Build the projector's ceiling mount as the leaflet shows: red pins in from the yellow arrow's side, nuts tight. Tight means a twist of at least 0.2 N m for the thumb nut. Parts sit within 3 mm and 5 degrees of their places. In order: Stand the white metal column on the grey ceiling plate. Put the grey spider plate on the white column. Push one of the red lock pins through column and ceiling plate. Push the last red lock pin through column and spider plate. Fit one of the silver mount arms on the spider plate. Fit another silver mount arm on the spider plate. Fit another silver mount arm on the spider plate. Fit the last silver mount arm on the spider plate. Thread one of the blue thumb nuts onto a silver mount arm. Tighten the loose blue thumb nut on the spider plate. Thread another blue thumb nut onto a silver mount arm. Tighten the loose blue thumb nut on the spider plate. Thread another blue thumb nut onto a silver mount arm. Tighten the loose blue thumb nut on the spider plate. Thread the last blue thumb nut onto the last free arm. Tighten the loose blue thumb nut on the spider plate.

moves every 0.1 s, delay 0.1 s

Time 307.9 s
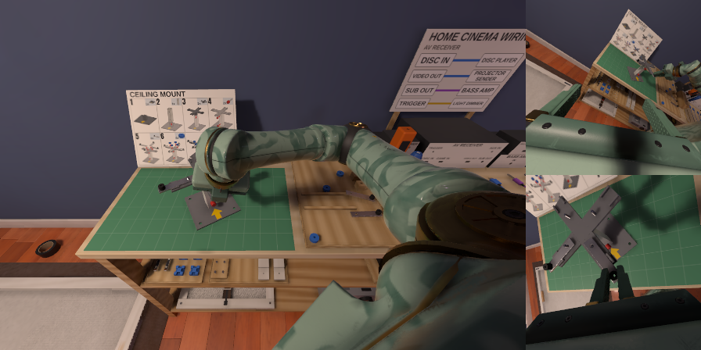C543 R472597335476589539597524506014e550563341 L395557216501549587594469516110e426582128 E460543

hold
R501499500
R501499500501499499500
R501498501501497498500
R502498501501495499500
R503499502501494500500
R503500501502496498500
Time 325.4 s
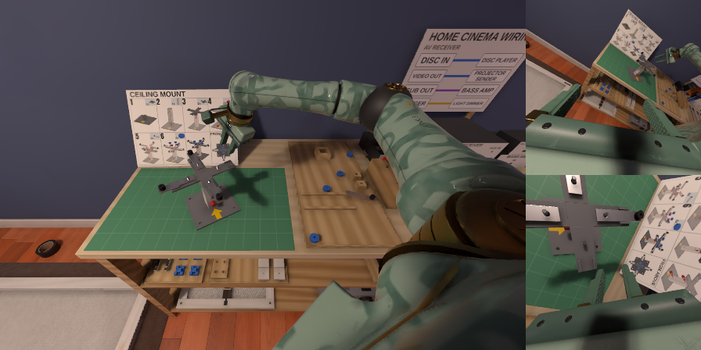C543 R478593378467589531429455555030e566544342 L395557216501549587594469516110e426582128 E460543

R555510495523466475500
R554510494519465473500
R553510493516464472500
R553510493514464471500
R553509493511463470500
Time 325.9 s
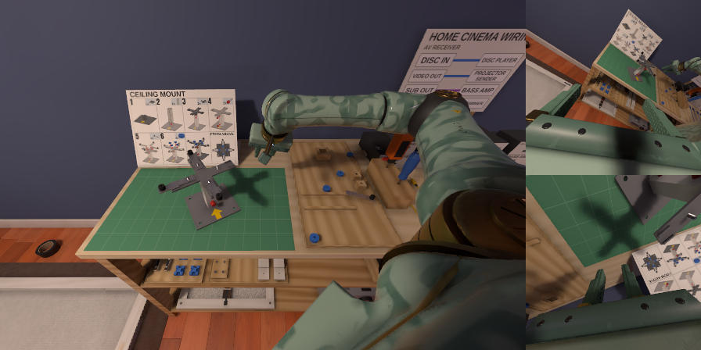C543 R509598374485587547402495479030e586545334 L395557216501549587594469516110e426582127 E460543

R552509493508462470500
R552510493506461470500
R552510492504461470500
R552509492503462470500
R552510491501461471500
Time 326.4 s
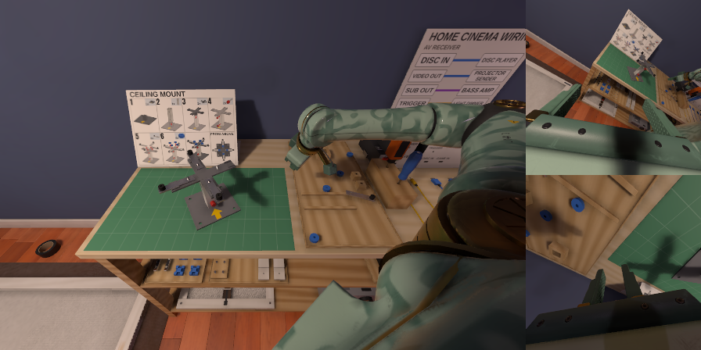C543 R537603370499587549451542424030e603544321 L395557216501549587594469516110e426582127 E460543

R553510491499461471500
R556510491498461471500e527496465
R557510491497461471500e526498462
R559511490495461472500
R563512489494461472500
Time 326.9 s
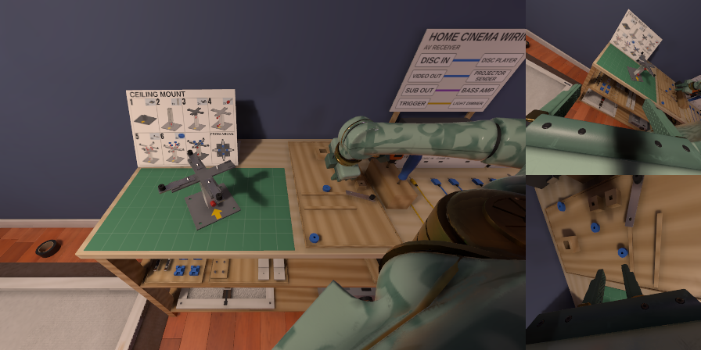C543 R563608365509588547527543414030e617542301 L395557216501549587594469516110e426582128 E460543

R566512489493463473500
R566512489493467475500e514490460
R555516490493474480500e508494472
R540521493495482485500e504497486
R523521496497490491500
